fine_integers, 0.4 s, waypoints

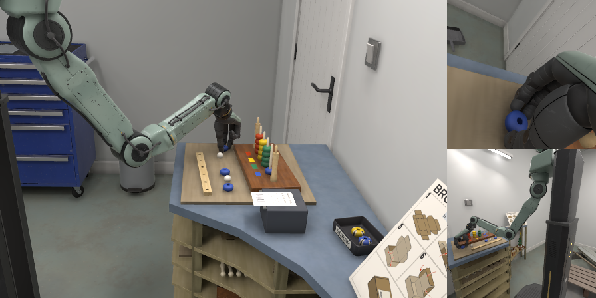R 571 428 852, 0 0 -100, 49 87 0, 28, tips 19 31 150, 31 78 150, 8 78 150, -13 48 80. Base. Camera 392 -1043 1474, 11 91 -39, 99 -10 4
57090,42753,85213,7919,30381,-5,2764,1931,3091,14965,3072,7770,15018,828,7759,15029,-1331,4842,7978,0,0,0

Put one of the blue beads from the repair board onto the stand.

57236,42572,85790,7987,30364,4,1063,2132,4885,14418,2991,6987,14797,779,7081,14698,-1331,4845,7481,1,0,0
